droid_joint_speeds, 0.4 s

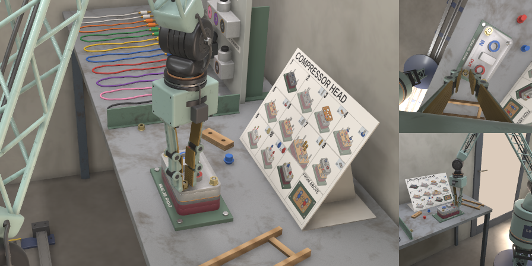R joints 86 30 122 0 27 -65, 74 -621 108, 0 0 -100, -35 -94 0, 25. Torso joints 99. Base. Camera -591 392 930, 45 -74 -50, -84 -54 3

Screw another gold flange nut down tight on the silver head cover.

[0.01, 0.00, 0.01, 0.03, -0.02, -1.08, 0.86, 0.000, 0.000, 0.000, 0.000]
